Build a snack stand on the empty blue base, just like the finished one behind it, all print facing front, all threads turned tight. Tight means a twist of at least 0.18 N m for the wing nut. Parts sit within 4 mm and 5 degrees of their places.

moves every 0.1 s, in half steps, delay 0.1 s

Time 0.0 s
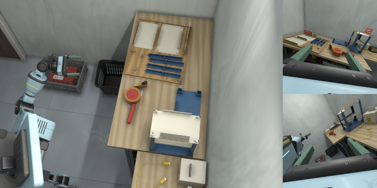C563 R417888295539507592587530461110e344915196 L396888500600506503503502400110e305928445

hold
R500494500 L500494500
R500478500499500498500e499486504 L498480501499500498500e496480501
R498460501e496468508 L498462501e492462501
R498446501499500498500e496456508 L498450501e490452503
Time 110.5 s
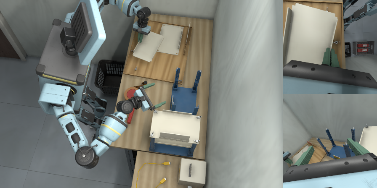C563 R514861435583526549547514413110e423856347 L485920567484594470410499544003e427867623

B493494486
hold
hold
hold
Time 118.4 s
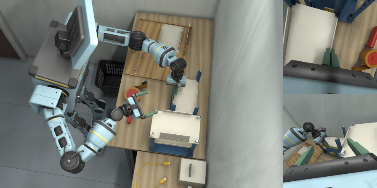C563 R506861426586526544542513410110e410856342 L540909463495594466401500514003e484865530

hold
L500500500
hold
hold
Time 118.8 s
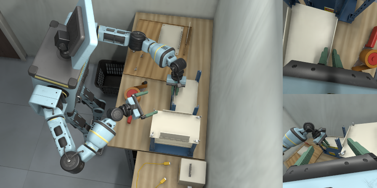C563 R506861426586526544542513410110e410856342 L540909462495594466401500514016e484865530

hold
hold
L500484500
L498466501
L494444508
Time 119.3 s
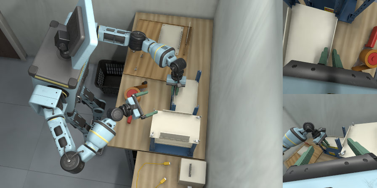C563 R506861426586526544542514410110e410856342 L540908462495594466401500514016e484865530

L485434520
L467430540
L448438561
L439452583498502501500
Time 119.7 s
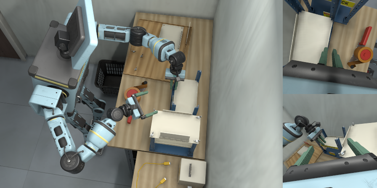C563 R506861425586526544542514410110e410856342 L536895467496594467401501514016e485860537

L434468593
L434480600
L437486603e470520607
L443494607501502502500
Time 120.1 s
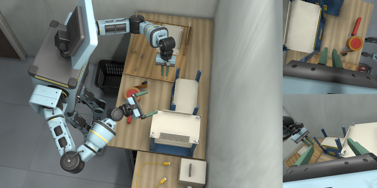C563 R506861426586526544542514410110e410856342 L522887486496594466401501515016e482863562

L448502610
L453506614501502502500
L458510615
L464514615501504502500
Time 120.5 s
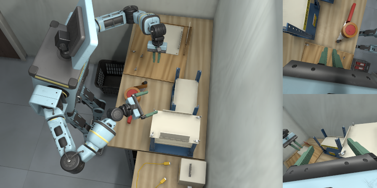C563 R506861426586526544542513410110e410856342 L511886509496594466401501516016e472866585

L469520617
L477524617
L484528617501502502500
L489532615
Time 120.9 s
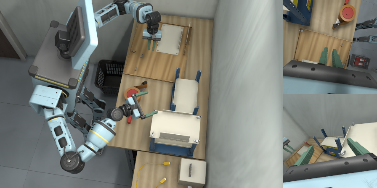C563 R506861426586526544542514410110e410856342 L504890534495594466402501517016e455865603

L498538614500502500500
L505542612
L511546612502502499500
L520552607
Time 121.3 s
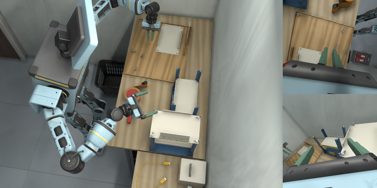C563 R506861426586526544542513410110e410856342 L503898559494594466402500519016e440861614

L527558603503502501500
L536562596
L542568589500502500500
L545576580e532524481
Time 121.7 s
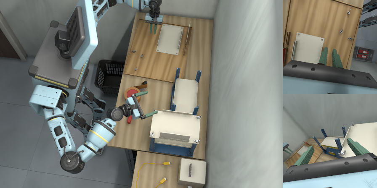C563 R506861426586526544542513410110e410856342 L508910582493594466402500520016e437862616

L547580567502502499500
L541572550
L531560532
L517534513
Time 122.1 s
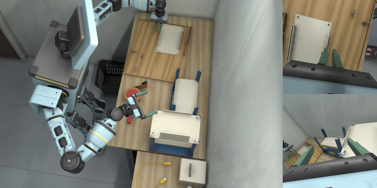C563 R506861426586526544542513410110e410856342 L517926597493594466402500521016e445868610

L505512503
hold
hold
hold
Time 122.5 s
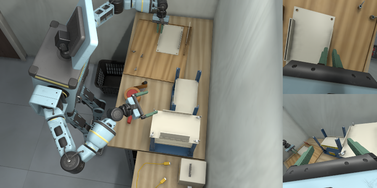C563 R506861426586526544542513410110e410856342 L519931599493594466402500521016e447870608

L503510497
L503520495
L503526495
L501528497
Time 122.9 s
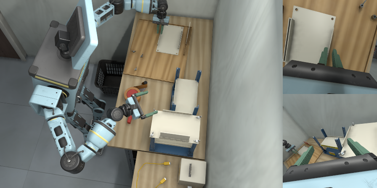C563 R506861426586526544542513410110e410856342 L520933598493594467402500521016e448871608

L502530499
L500530500
L500524500
L500520500
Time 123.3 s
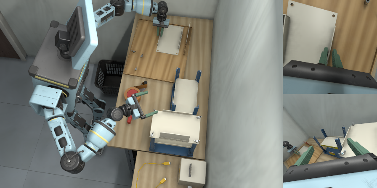C563 R506861426586526544542513410110e410856342 L520939598493594466402500521016e449874606

L500512500
hold
hold
L500500500500500500484
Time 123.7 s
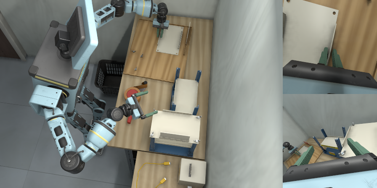C563 R506861426586526544542513410110e410856342 L520942598493594467402500521016e449875606

hold
hold
hold
L500500500500500500500
hold
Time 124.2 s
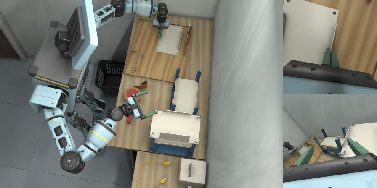C563 R506861426586526544542513410110e410856342 L520942598493594467402500521003e449875606

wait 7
L498500501
hold
hold
L500500500
L500498500
L500492500
L500480500
L499462498
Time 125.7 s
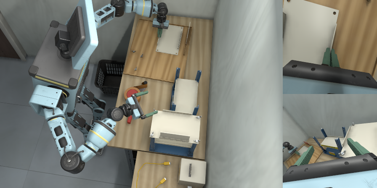C563 R506861426586526544542513410110e410856342 L520941598492594467402499521003e449875606

L494446496
L478430490
L462422481
L448420471
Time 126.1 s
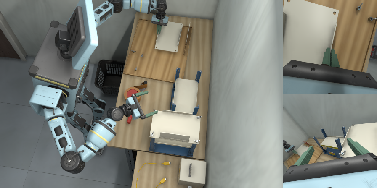C563 R506861426586526544542513410110e410856342 L516929596492594467402499521003e446870610

L441424460497498499500
L439426455
L439430448
L443430441
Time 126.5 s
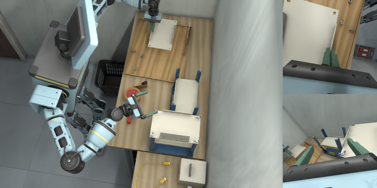C563 R506861426586526544542513410110e410856342 L504913588493594467402499520003e433860617

L447432435497498499500
L454434431
L461434426
L468436420
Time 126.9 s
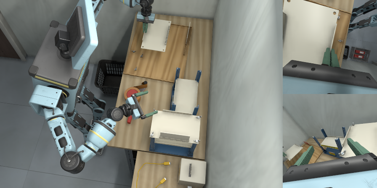C563 R506861426586526544542513410110e410856342 L493899574493594467402499519003e426853620

L474438416497498499500
L481442411
L489444409
L499446408e574524467
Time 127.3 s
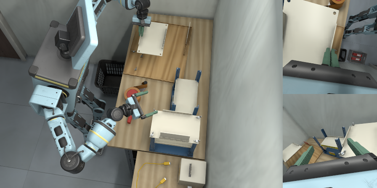C563 R506861426586526544542513410110e410856342 L487886555493594467402499518003e431855619

L506448408497498499500e582520456
L513452405e591520443
L519456403e592514434
L526460405
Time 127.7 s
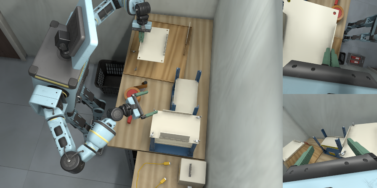C563 R506861426586526544542513410110e410856342 L489876535493594467401499517003e449860609

L532464405
L538466405499498496500e570478424
L543470408e559466428
L549474410e548458429
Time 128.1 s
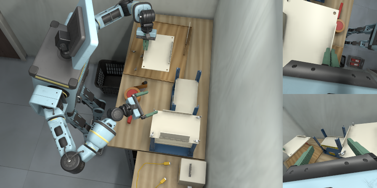C563 R506861426586526544542513410110e411856342 L497869515494594467401499516003e467859592

L554478413e545464424
L559480416e542472417
L563488416499498498500e537480414
L566488419
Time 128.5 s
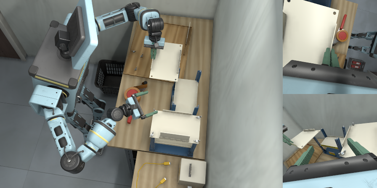C563 R506861426586526544542514410110e410856342 L509865496494594467401499516003e478852574

L569494423
L572498424
L575504427
L573508434499498496500
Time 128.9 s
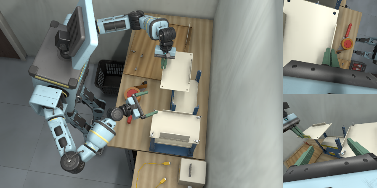C563 R506861426586526544542513410110e410856342 L524863479494594467401499515003e484847554

L571514439
L563520450
L553526462
L545528470
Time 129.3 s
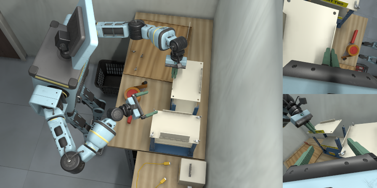C563 R506861425586526544542513410110e410856342 L537867466494594466401499515003e484842532

L532528481
L520524489
L512514498
L506506500
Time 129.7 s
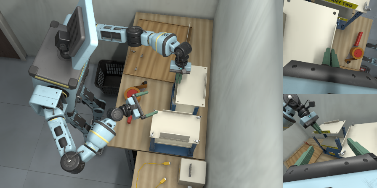C563 R506861425586526544542514410110e410856342 L543873462495594466401500514003e481840519

hold
hold
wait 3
L503496501
hold
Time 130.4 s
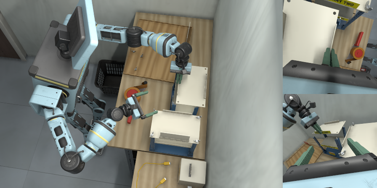C563 R506861426586526544542513410110e410856342 L543873462495594466401500514003e481841518

hold
hold
L494500500
L484502501
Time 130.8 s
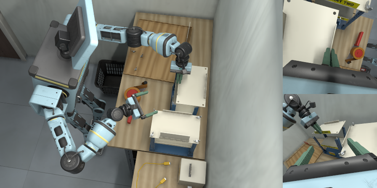C563 R506861426586526544542514410110e410856342 L543873462495594466401500514003e481840518

L478506505
L477508506
L482508504
L490508501
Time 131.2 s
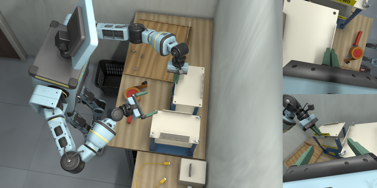C563 R506861426586526544542513410110e410856342 L538875463495594466401500514003e484845527

L497508499
L500510500
L500510500
L500506500
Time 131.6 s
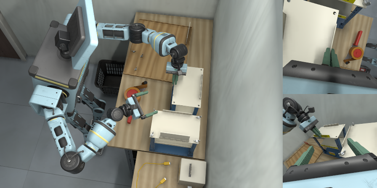C563 R506861425586526544542514410110e410856342 L538878463495594466401500514003e484847530

L502502499
hold
hold
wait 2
L499502503
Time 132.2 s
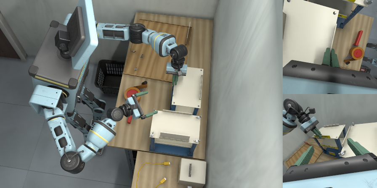C563 R506861426586526544542513410110e410856342 L538879463495594466401500514003e484848530

L499506503
L499508503
L500506500
L500504500
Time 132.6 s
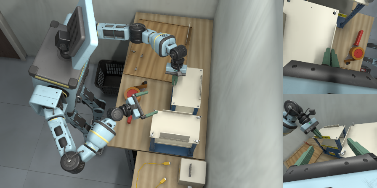C563 R506861426586526544542514410110e410856342 L537880464495594466401500514003e484849531

L500502500500500500513
hold
hold
hold
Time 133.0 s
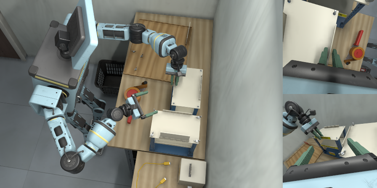C563 R506861426586526544542513410110e410856342 L537880463495594466401500514016e484849531

hold
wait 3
L498500501
hold
hold
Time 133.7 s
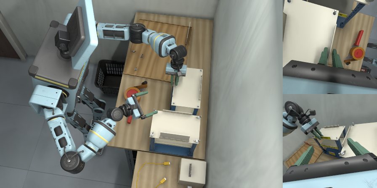C563 R506861426586526544542514410110e410856342 L537881464495594466401500514016e485849531

hold
L500484500
L498466501
L490450509499498498500
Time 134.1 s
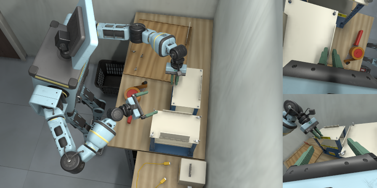C563 R506861426586526544542513410110e410856342 L537878464495594466401500514016e485849531

L480446521
L465464541500498500500
L449488557501496502500
L439516571501496502500
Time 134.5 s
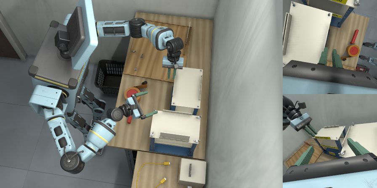C563 R506861425586526544542514410110e410856342 L531870470496594466401501513016e485846538

L431536577498496501500
L427552579498496501500
L427560579501496502500
L428566576501496502500
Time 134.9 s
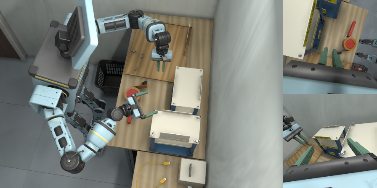C563 R506861426586526544542514410110e410856342 L516878486498594466400501509016e482855563

L430568576499496503510
L432572575499496503500
L433576572501496502500
L436578569500496500500
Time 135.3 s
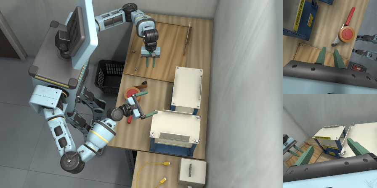C563 R506861426586526544542513410110e410856342 L501893502498594465400500506026e472864584

L438580569500496500500
L442582567501496502500
L450586567501496502500
L457590562
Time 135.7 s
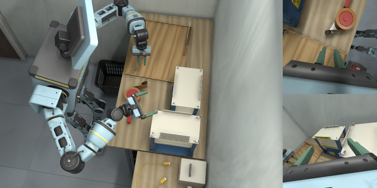C563 R506861426586526544542513410110e410856342 L488910517499594466400500502026e456869602

L460594557500498500500
L459580543500498500500
L459562528500498500500
L471536516
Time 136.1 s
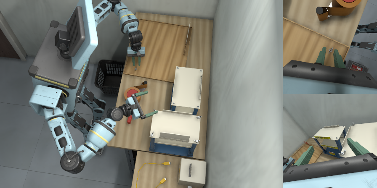C563 R506861426586526544542513410110e410856342 L479929528500594465400500501026e442868612

L487514506
hold
hold
hold
L505512496500498500500
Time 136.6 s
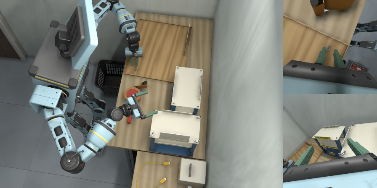C563 R506861426586526544542513410110e410856342 L476932529500594466400500500026e439868614

L508524493501496502500
L506530494501496502500
L505530496500496500500
L501530497
